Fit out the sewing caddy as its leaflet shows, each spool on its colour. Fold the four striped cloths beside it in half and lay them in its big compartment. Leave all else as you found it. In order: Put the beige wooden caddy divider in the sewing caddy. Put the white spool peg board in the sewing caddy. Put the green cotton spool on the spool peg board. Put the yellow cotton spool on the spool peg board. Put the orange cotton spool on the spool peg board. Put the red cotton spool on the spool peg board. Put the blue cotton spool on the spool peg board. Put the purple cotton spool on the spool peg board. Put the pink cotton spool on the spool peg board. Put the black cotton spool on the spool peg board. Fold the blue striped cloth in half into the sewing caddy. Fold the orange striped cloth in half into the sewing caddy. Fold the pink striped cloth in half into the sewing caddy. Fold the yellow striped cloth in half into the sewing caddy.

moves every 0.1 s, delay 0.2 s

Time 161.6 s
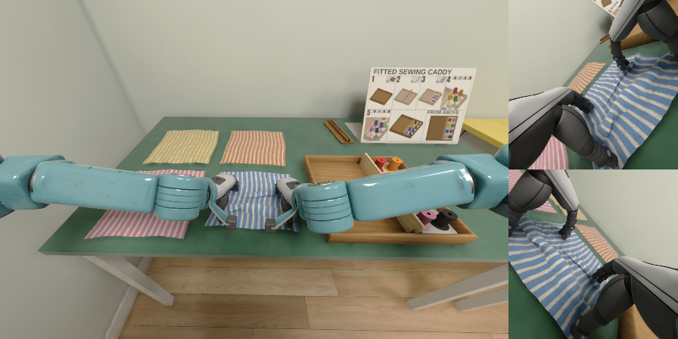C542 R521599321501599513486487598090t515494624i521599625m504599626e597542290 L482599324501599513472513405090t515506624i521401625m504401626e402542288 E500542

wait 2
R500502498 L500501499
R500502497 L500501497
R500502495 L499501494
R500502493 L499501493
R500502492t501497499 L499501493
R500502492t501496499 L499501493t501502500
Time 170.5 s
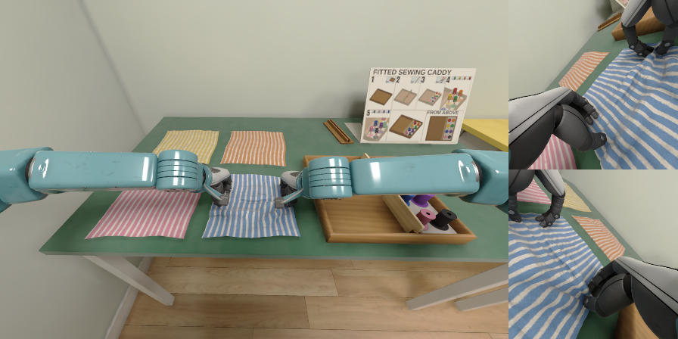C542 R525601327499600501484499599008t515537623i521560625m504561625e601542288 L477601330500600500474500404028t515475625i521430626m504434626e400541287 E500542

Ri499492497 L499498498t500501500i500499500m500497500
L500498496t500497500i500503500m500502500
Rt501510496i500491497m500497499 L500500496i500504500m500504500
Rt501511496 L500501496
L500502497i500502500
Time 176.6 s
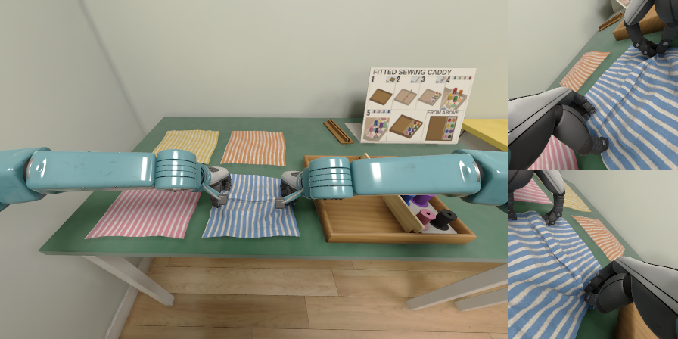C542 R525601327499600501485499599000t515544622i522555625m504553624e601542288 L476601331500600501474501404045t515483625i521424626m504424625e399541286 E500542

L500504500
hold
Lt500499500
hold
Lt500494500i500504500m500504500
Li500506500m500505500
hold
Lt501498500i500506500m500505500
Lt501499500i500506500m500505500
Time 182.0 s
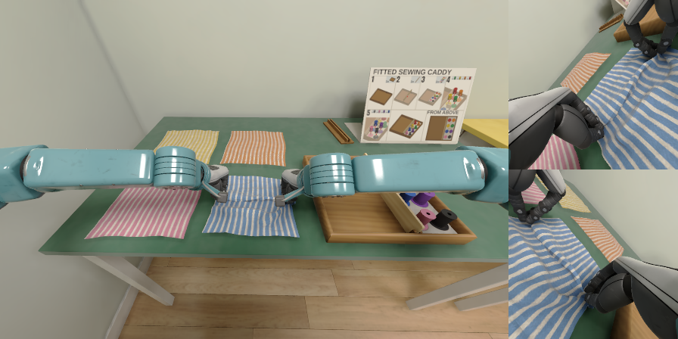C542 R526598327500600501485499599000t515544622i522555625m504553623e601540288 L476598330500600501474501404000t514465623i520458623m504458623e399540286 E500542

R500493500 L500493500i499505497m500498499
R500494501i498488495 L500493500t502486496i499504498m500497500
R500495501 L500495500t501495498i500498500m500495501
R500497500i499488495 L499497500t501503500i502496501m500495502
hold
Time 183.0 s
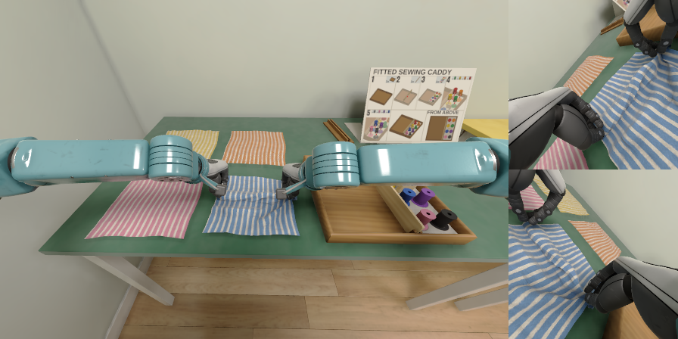C542 R526594327500600501485500599000t515544622i522555625m504553623e601538288 L476594330500600501474501404000t515464622i522453624m504452624e399538286 E500542

L501502500t500509501i499483501m500480501
L502502500499500500500t500514500i499482500m500478500
L501502500t500517500i500480500m500480500
Lt500518500i500480500m500483500
Lt500518500i500480500m500483500
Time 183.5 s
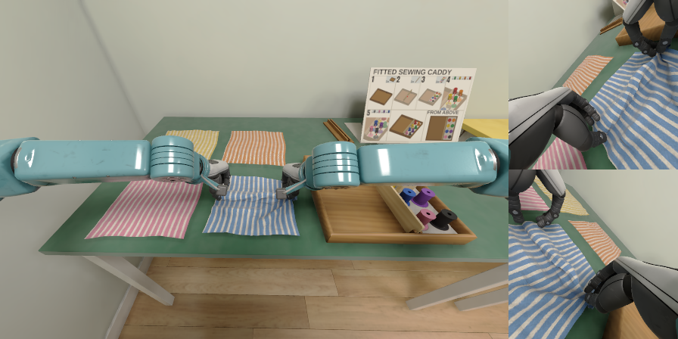C542 R526594327500600501485500599000t515544622i522555625m504553623e601538288 L477594330500600500474500404034t515478624i521430626m504428625e399538286 E500542

hold
L500501500
hold
L500502500
hold
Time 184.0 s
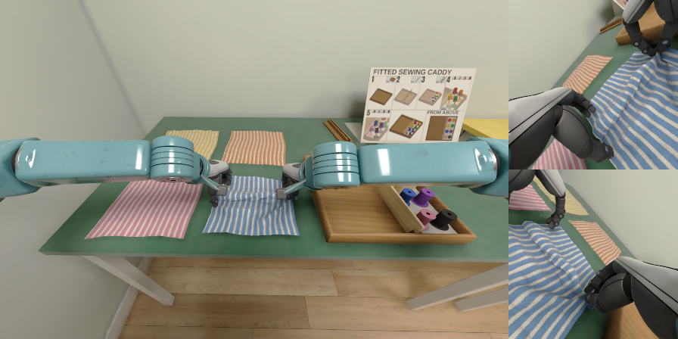C542 R526594327500600501485500599000t515544622i522555625m504553623e601538288 L477595330500600500474500404070t515496624i521411626m504411625e399538286 E500542

L500502500
L500502500
L500502500
L500502500
L500503500
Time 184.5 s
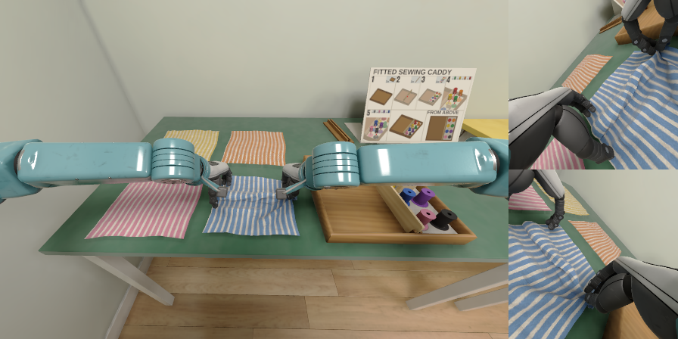C542 R526594327500600501485500599000t515544622i522555625m504553623e601538288 L477596330500600500474500404070t515496624i521411626m504411625e399539286 E500542

L500503500
L500504500
L500504500
L500505500
L500505500
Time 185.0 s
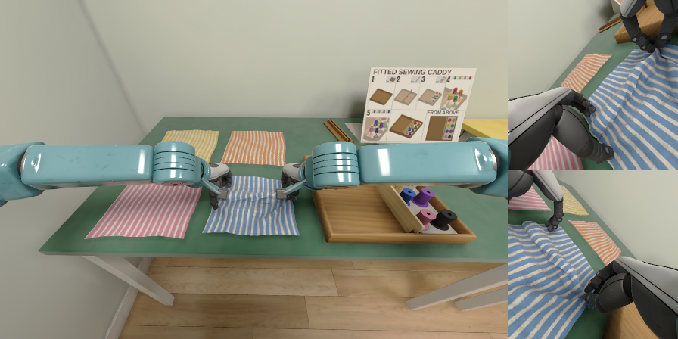C542 R526594327500600501485500599000t515544622i522555625m504553623e601538288 L477597330500600500474500404070t515496624i521411626m504411625e400540286 E500542

L500505500
L500505500
L500505500
L500504500
L500503500e500498500
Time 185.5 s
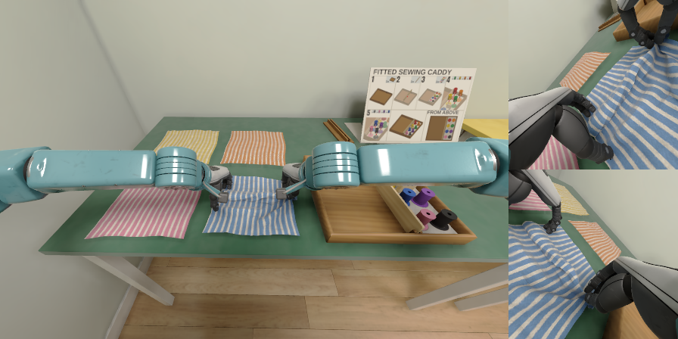C542 R526594327500600501485500599000t515544622i522555625m504553623e601538288 L477600330500600500474500404070t515496624i521411626m504411625e400541286 E500542

L500503500
L500503500
hold
L500503499
Lm500499500
hold
Lt501499500
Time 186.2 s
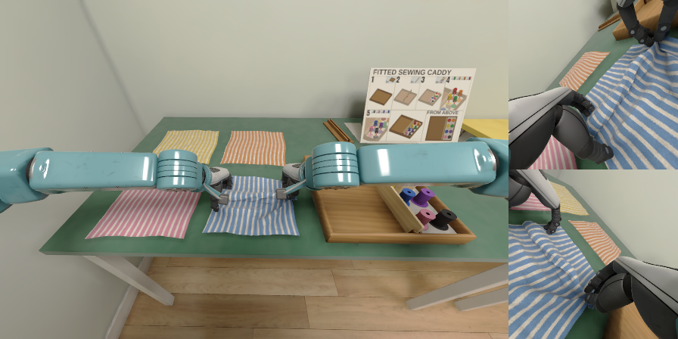C542 R526594327500600501485500599000t515544622i522555625m504553623e601538288 L477601330500600501474501404070t515496624i521411626m504411625e400541287 E500542

Lt501497500i500502500m500503500
L500504500t500491500i500508500m500509500
Lt500487500i500511500m500512500
Lt500497500i500511500m500512500
Lt501501500i500512500m500512500
Lt501496500i500502500m501500500
Lt501485500i500507499m501501500
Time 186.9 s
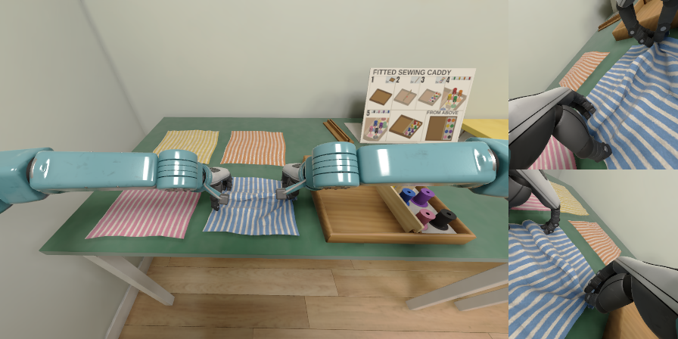C542 R526594327500600501485499599000t515544622i522555625m504553623e601538288 L477601331500600501474501404058t514494624i521420626m504422625e400542287 E500542

Lt502476498i500512498m500502499
Lt502474497i500514498m500505499
Lt502475497i500511498m500507499
Lt502478496i500509498m500508499
Lt502483496i500508498m500508499
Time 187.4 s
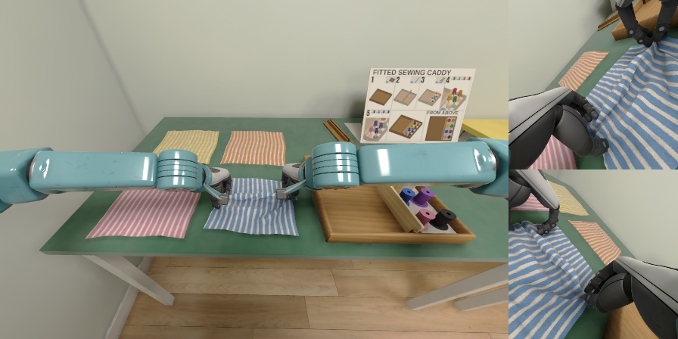C542 R526594327500600501485499599000t515544622i522555625m504553623e601538288 L477601330500600500474500404037t515481624i521432624m504426624e400542287 E500542

Lt501491498i500506499m500508499
Lt500500501i500502501m500506500
Lt499505503i500499502
Lt499507503i500498502m500503501
hold
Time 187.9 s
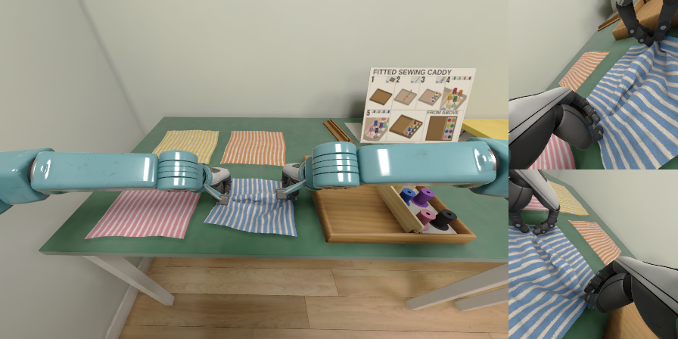C542 R526594327500600501485499599000t515544622i522555625m504553623e601538288 L477601331500600501474501404012t516464622i521441623m504434624e400542287 E500542

Lm500503501
Lt500503501
Lt500504501
Li500499501
hold
L499502498t499506501i500496501m500499500
L499498498t499518503i500482503m500486502
L499495498t500530501i500468501m500473501
L500493500t500531500i500466500m500469500
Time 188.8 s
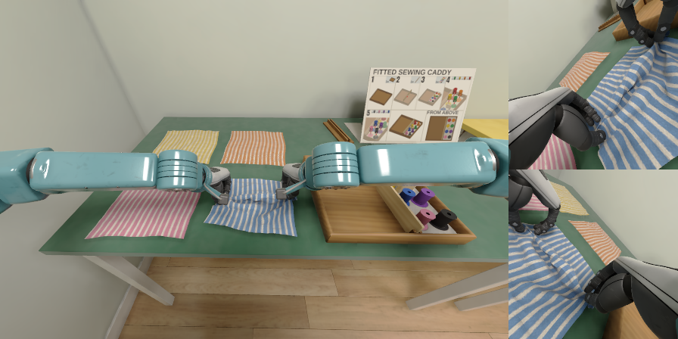C542 R526594327500600500485500599000t515544622i522555625m504553623e601538288 L477601330500600501474501404026t515474625i521435626m504433626e400541286 E500542

L500493500m500477499
L500494499t500511499
L500496499501500500500i500497499m500496499
L499497499
L499498497502500500500
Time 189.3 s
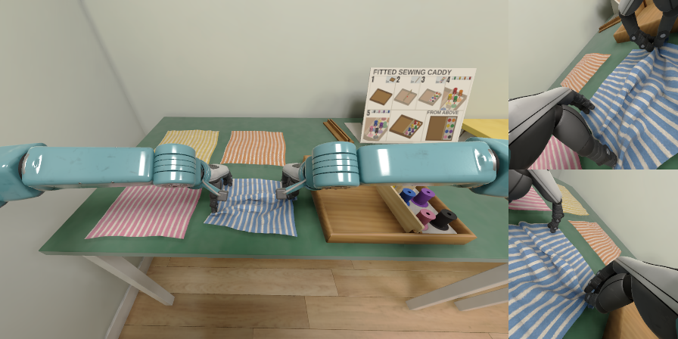C542 R526594327500600501485499599000t515544622i522555625m504553623e601538288 L477598330500600501473501404090t515505625i521401626m504401626e399540286 E500542

L499498495504500500500
L498498494505500500500
L498499494504500499500
L498500493504500499500
L498500493504500500500
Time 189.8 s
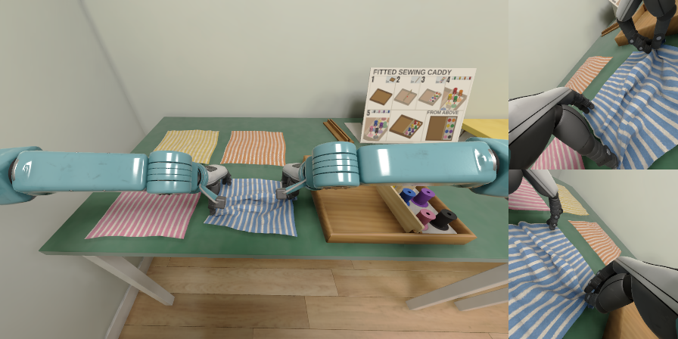C542 R526594327500600501485500599000t515544622i522555625m504553623e601538288 L476596328501600508474507404090t515506625i521401625m504401625e397540285 E500542

L498501494504500500500
L499503496503500500500
L499505497502500500500
L499505499
L500505500
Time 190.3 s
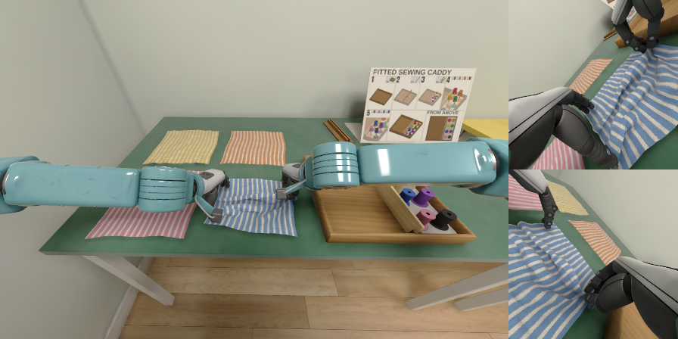C542 R526594327500600501485500599000t515544622i522555625m504553623e601538288 L475597325501599514474513404090t515506625i521401625m504401625e396542284 E500542

L500504500
L500503500
L500502500e501498501
L500502500e501498501
L500503500e500500500
